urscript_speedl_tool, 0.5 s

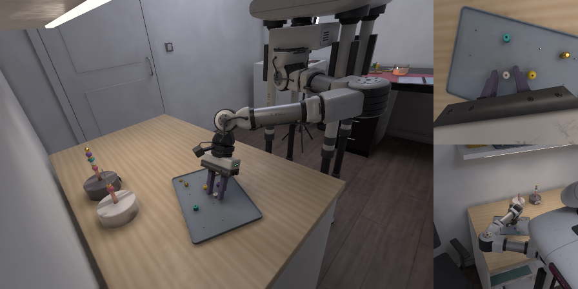R -46 436 491, -25 92 -31, -77 1 64, 33. Base. Camera 458, -5 48 88, 100 9 0

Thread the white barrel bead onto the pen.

speedl(in_tool([0.000, 0.000, -0.001, 0.00, 0.00, 0.00]), a=5)
rq_move(255)
set_base([0.000, 0.000, 0.000])
